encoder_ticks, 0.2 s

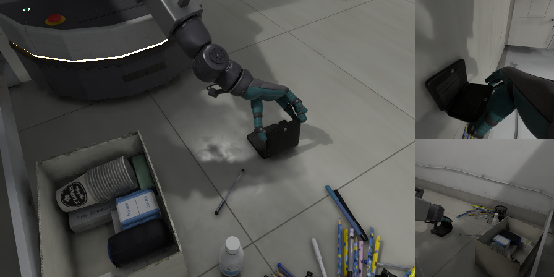R joints -11 56 92 88 -28 -172, 661 201 83, 79 0 -61, -2 100 -2, 93, tips 13 -10 121, 21 100 120, 4 102 123, -12 97 119, -28 95 102. Torso joints 41. Camera 992 -187 622, -56 31 -77, 51 86 -2
1924,2684,92,3050,1725,88,93,13,-10,121,21,100,120,4,102,123,-12,97,119,-28,95,102,41

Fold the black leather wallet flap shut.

1925,2689,90,2924,1700,249,93,13,-9,121,21,101,120,5,99,123,-12,97,119,-28,96,102,41
